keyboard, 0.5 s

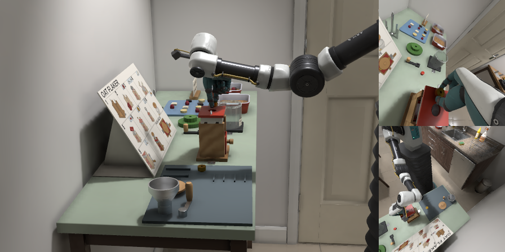R 63 439 1547, 0 100 0, 42 0 91, 8, tips 14 31 124, 15 64 125, 7 45 63, -10 43 55, -22 42 51. Base. Camera 609, -1 32 95, 100 4 0

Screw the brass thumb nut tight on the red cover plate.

> f1 q24 z7 thumb -2 -19 4 index -2 16 4 middle 0 -1 0
